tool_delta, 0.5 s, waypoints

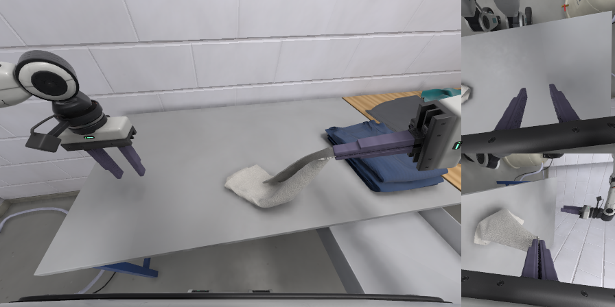R 242 251 229, -84 50 21, -49 -86 11, 3. L -284 357 252, 0 100 0, -99 0 -14, 50. Base. Head 0 48. Camera 1326, 0 74 67, 100 0 0

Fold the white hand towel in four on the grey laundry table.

R499503505500501499499 L499498500500500501500 B500500491
